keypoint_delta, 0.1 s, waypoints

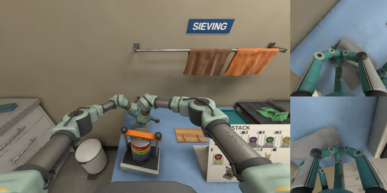R -21 606 467, -13 99 4, -78 -8 -62, 1, tips 0 -10 145, 5 4 143, -8 3 144. L -38 604 596, 53 79 31, 81 -37 -45, 1, tips 0 10 144, 6 1 142, -9 -4 144. Base. Head 0 36. Camera 1467, 0 59 81, 100 0 0

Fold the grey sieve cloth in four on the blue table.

R502513499496499498503500504t500511494i488493492m514494492 L503514499496500504503497500t500491495i489503494m514507492 B500500500 E500499
